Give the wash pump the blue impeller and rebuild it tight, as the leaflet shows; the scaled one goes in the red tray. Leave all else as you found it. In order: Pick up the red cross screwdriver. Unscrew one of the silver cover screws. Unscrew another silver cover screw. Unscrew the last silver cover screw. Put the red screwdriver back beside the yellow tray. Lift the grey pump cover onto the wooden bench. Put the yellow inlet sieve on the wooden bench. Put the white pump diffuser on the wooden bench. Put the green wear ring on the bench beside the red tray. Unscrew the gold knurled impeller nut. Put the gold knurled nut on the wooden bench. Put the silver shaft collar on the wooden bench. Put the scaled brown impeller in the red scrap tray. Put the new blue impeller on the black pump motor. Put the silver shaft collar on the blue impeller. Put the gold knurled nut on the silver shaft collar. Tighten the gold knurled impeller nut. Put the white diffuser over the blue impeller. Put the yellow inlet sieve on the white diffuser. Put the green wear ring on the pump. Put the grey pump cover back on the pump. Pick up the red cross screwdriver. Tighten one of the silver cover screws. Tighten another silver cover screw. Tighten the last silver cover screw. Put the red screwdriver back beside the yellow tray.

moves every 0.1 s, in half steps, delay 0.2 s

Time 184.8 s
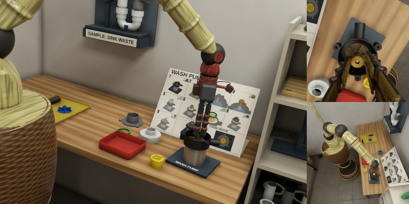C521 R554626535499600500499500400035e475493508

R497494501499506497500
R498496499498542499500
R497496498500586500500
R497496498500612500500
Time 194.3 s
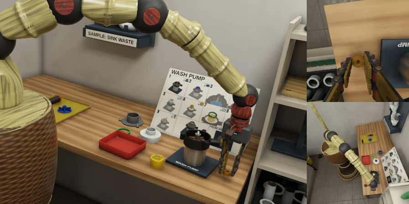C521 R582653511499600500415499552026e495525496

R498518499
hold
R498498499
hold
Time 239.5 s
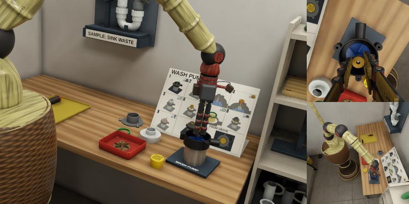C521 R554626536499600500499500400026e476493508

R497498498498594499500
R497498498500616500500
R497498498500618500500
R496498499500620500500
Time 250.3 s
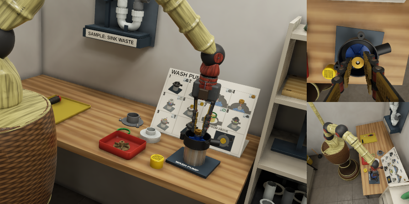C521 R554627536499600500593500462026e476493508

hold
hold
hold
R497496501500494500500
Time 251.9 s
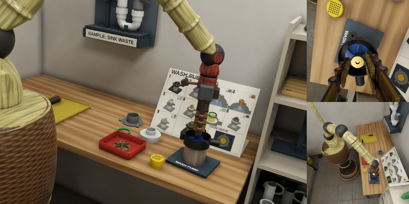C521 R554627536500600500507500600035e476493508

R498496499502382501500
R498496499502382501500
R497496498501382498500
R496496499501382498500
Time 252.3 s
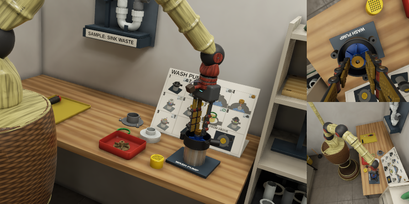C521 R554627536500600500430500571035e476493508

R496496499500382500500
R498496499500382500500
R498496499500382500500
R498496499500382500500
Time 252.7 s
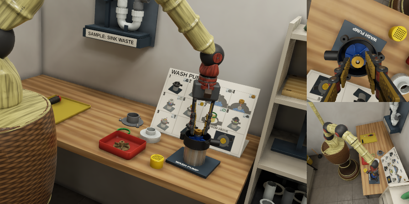C521 R554627536500600500400500494035e475493508

R498496499500382500500
R496496499502382501500
R496496499502382501500
R498496499501388498500
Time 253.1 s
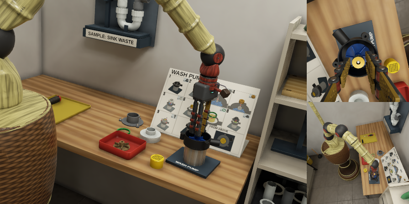C521 R554627536500600500439500421035e476493508

R498496499501426498500
R497496498500470500500
R497496498500494500500
hold
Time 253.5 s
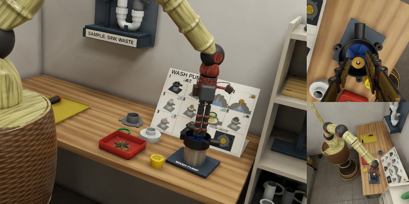C521 R554627536500600500499500400035e476493508

hold
R497496501500500500488
hold
hold
R497496498
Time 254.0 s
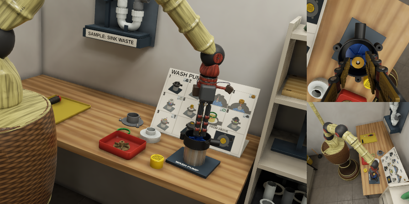C521 R554627536500600500500500400035e476493508

hold
hold
hold
hold
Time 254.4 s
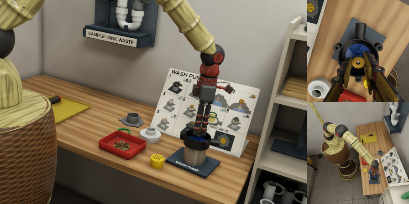C521 R554627536500600500500500400026e476493508

R497496498500506500500
R497496498500544500500
R497496498500588500500
R497496498500612500500
R497496498500616500500
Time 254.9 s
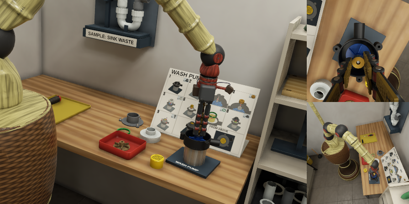C521 R554627536500600500488500401026e476493508

R496496499500618500500
R496496499498618499500
R497496501498618499500
R497496501500618500500
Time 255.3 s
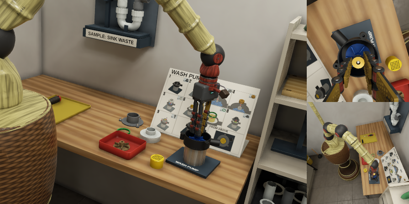C521 R554627536500600501419500441026e476493508

R497496501502618501500
R497496501500618500500
R497496501500618500500
R497496501501618498500
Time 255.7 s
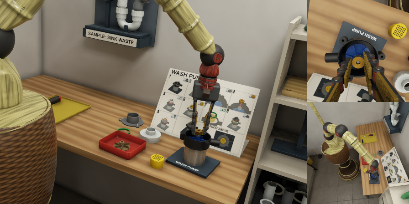C521 R554627536500600500402500522026e476493508

R497496501501618498500
R497496501500618500500
R499496502500618500500
R499496502501618498500
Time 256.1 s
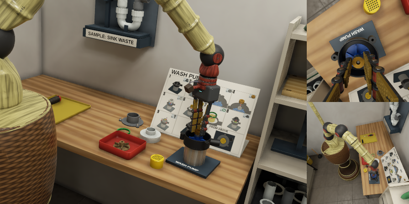C521 R554627536500600500452500588026e476493508

R499496502501618498500
R499496502501618498500
R499496502500618500500
R500496500500618500500
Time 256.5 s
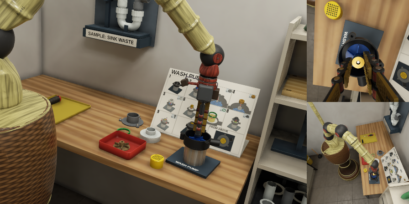C521 R554627536500600500534500594026e476493508

R500496500498618499500
R500496500498620499500
R500496500499618497500
R500496500501612498500
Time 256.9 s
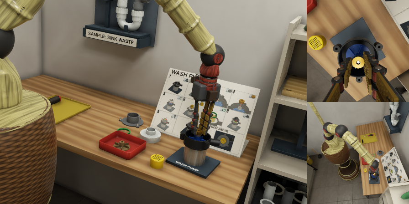C521 R554627536499600500593501537026e476493508

R500496500501576498500
hold
R498494499500506500500
hold
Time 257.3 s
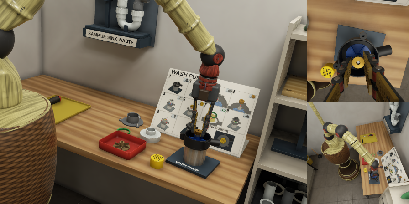C521 R554627536499600500594501465026e476493508

hold
R498494499501500498510
R498494499501500498509
hold
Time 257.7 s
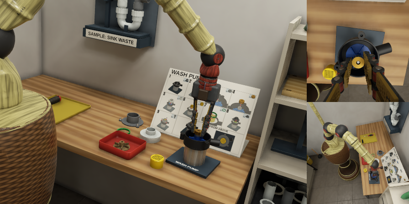C521 R554627536499600500592501462026e476493508

hold
hold
R497498498
R497498498500494500500
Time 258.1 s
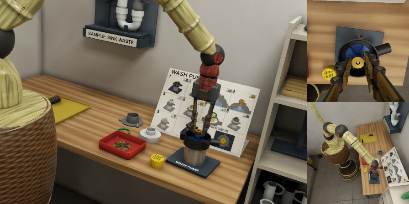C521 R554627536500600500592500462032e476493508

R498496499500458500500
R497496501500414500500
R496496499500388500500
R496498499500382500500
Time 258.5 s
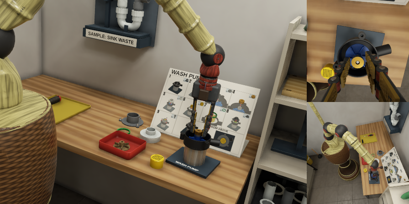C521 R554627536500600500596500473035e476493508

R497496498500382500500
R498496499500382500500
R498496499500382500500
R498496499500382500500
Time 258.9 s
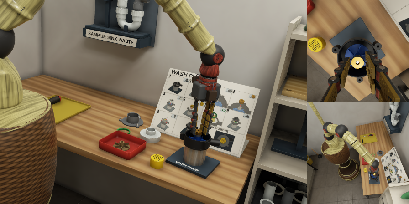C521 R554627536500600500586500552035e476493508

R497496498502382501500
R497496498502382501500
R497496498500382500500
R497496498501382498500
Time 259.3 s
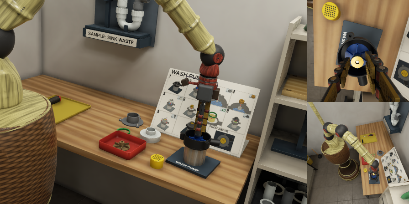C521 R554627536500600500517500598035e476493508

R497496501501382498500
R498496499500382500500
R498496499500382500500
R498496499500382500500
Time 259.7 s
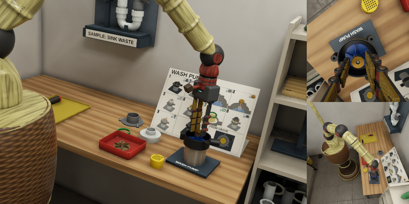C521 R554627536500600500438500578035e476493508

R496496499500382500500
R496494499500382500500
R498496499500382500500
R498496499502382501500
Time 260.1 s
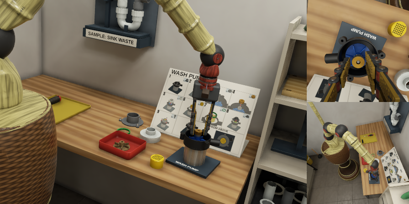C521 R554627536500600500400500505035e476493508

R498496499502382501500
R497496498500382500500
R496496499501382498500
R496496499501388498500
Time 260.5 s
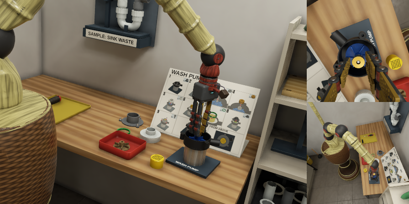C521 R554627536499600500431500428035e476493508

R498496499500426500500
R498496499500468500500
hold
hold
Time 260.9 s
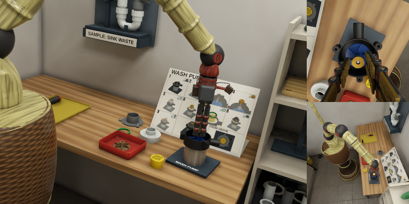C521 R554627536500600500497500400035e476493508

R497496498500502500484
hold
hold
hold
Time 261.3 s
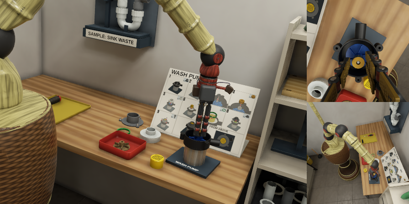C521 R554627536500600500500500400035e476493508

hold
hold
hold
R497496501500500500492
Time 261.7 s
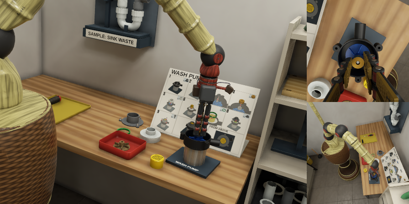C521 R554627536500600500499500400026e476493508

R497496501500506500500
R497496501500542500500
R497496501500584500500
R497496501500610500500
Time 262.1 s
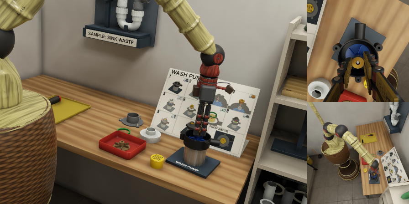C521 R554627536500600500498500400025e476493508

R497496501500616500500
R497496501500618500500
R497496501498618499500
R497496501498618499500
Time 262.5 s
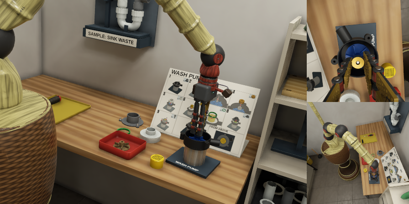C521 R554627536500600500435500424025e476493508

R497496501500618500500
R499496502501618498500
R499496502501616498500
R499496502501616498500
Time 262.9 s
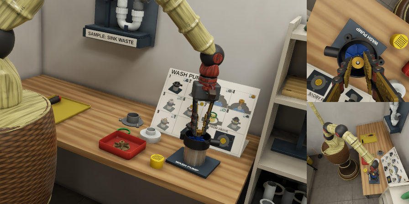C521 R554627536500600500400500498025e476493508

R499496502501618498500
R499496502499618497500
R499496502498618499500
R500496500498618499500
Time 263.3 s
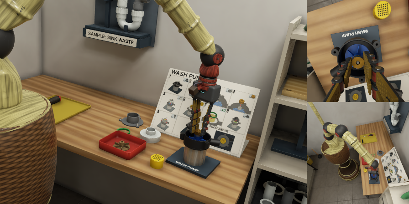C521 R554627536500600500431500573025e476493508

R500494500501614498500
R500494500499594497500
R500494500499572497500
R500494500499558497500
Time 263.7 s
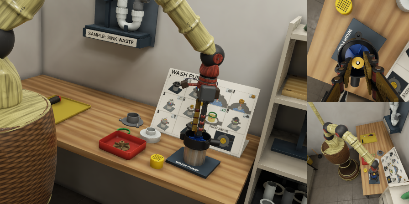C521 R554627536499600500507500600025e476493508

R500494500500554500500
R500494500500554500500
R500494500500554500500
R497496498500500500500
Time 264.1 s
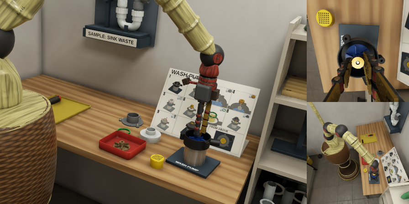C521 R554627536500600500550500587025e476493508

R496496499
hold
hold
hold
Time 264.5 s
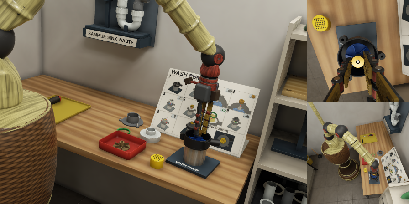C521 R554627536499600500559501581025e476493508

R496496499500500500500
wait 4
R497496498
hold
hold
hold
R497496498500500500513
hold
hold
hold
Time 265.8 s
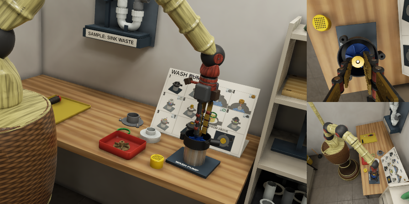C521 R554627536500600500558501581025e476493508

hold
R497496501
hold
hold
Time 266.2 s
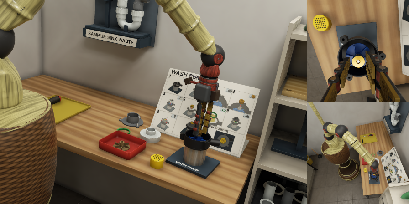C521 R554627535499600500559501581038e476493508

hold
hold
R496478499500498500520
R493460503
R490448508501492498500
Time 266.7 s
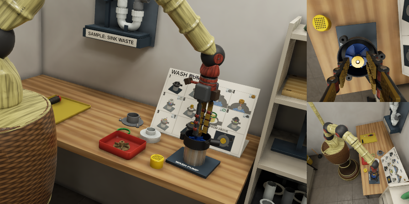C521 R554627536499600500558501581038e476494508

R479452517501480498500
R458468536502458501500
R439490557502436501500
R423520573500420500500
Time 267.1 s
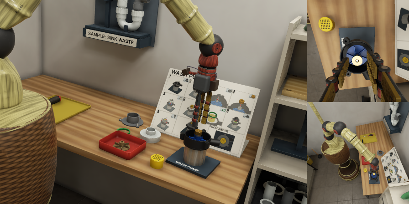C521 R552618538500600500549500587044e472488508

R418542580500414500500
R417552578500412500500
R418554577500412500500
R416554576502414501500
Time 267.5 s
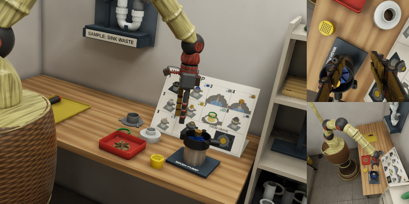C521 R536624554500600500494500600058e466486516

R417554574502416501500
R425550570502422501500
R434544561502430501500
R452530545502448501500
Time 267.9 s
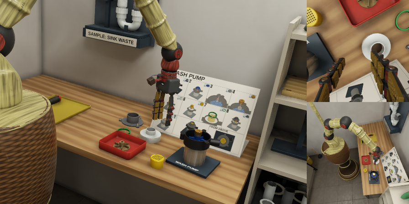C521 R520636570500600499437500578058e461490527

R469516527503468499500
R485504511503484499500
R492500502
hold
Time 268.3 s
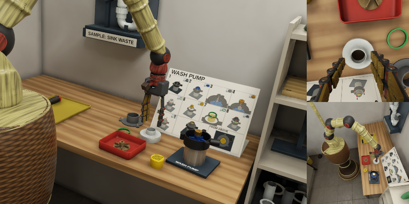C521 R511642579500600500415500553058e458494534

R498496499500502500500
hold
hold
R498514499
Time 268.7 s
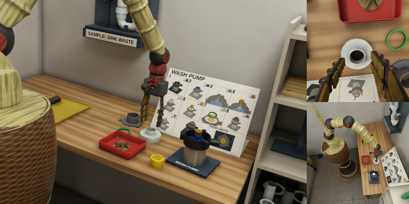C521 R511642579500600500415500552058e458494535

R499530497
R499538497
R501530498
R497516498
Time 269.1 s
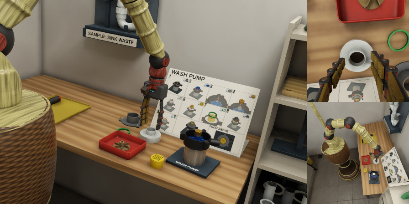C521 R511647579499600500415500552058e459497535

hold
R498494499
hold
hold
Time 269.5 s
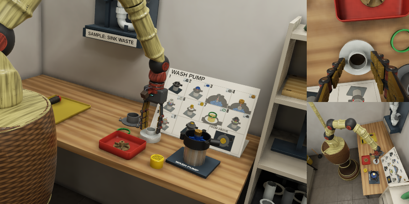C521 R511650579500600500415500552058e460500536

hold
R497496501500500500481
hold
hold
hold
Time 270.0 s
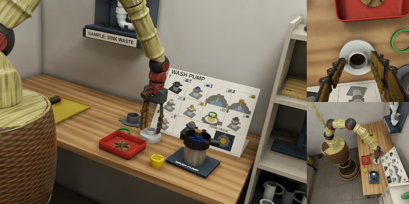C521 R511650579500600500415500552058e461500536

hold
hold
hold
hold
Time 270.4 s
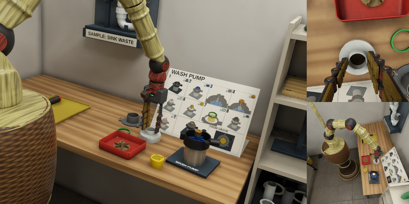C521 R511650579500600500415500552043e461500536

R498488496
R499470497501500498495
R505452493
R509440487
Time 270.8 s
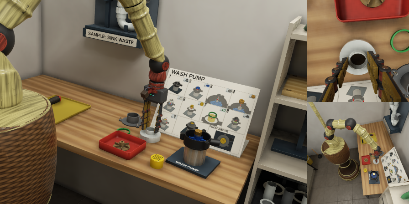C521 R511649579500600500415500552042e460499536

R524430473
R540420457
R555410445
R563408437
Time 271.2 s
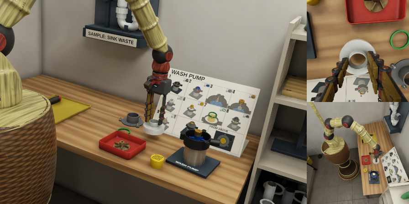C521 R515637575501600501415500552042e458492532

R568414430
R574424425
R580440419
R585458415
